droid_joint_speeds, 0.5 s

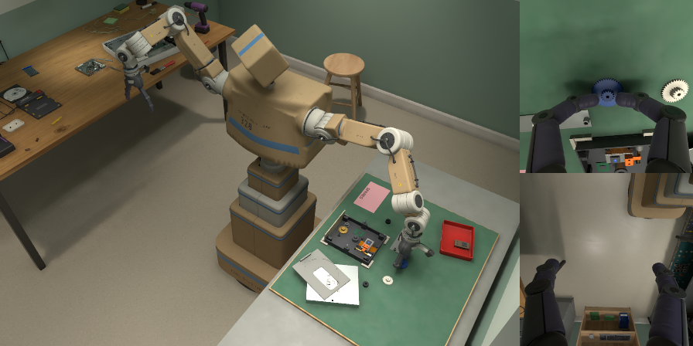R joints -3 146 9 97 -78 55 21, 309 -468 268, 0 0 -100, 0 100 0, 126, tips 0 -74 146, 0 74 147. L joints -13 117 -35 73 -44 39 -99, 214 714 23, 0 -1 -100, 100 -7 0, 19, tips 0 19 130, 0 -17 130. Torso joints 391. Base. Camera 1236 888 1386, -56 -44 -70, -60 80 -2

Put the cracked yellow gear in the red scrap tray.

[0.00, 0.00, 0.00, 0.00, 0.00, 0.00, 0.00, 0.00, 0.000, 0.000, 0.000, 0.000, 0.000, 0.000, 0.39, 0.25, -0.13, 0.42, -0.13, -0.05, 0.05, 0.83, 0.000, 0.000, 0.000, 0.000, -0.003, 0.000, 0.000, 0.000, 0.000, 0.000]
